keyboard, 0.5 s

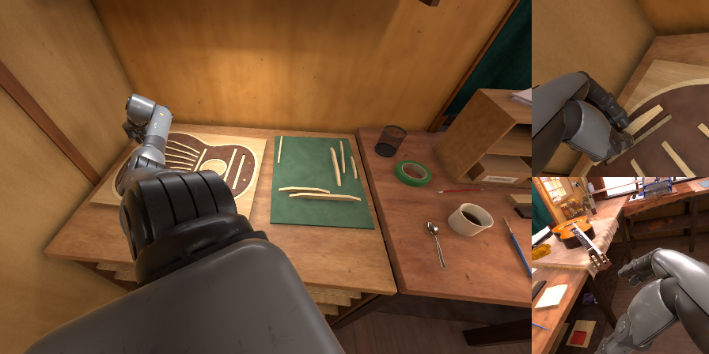R 522 233 -287, 14 65 75, 98 3 -21, 96, tips 17 -13 122, 29 106 123, 6 107 125, -18 107 121. L -495 558 693, -7 100 -3, 83 5 -56, 2, tips 17 -37 123, 24 -56 125, 6 -54 124, -13 -42 57. Base. Head 62 48. Camera 1477, 0 75 67, 100 0 0

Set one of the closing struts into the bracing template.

L> d1 f2 s1 e1 x2
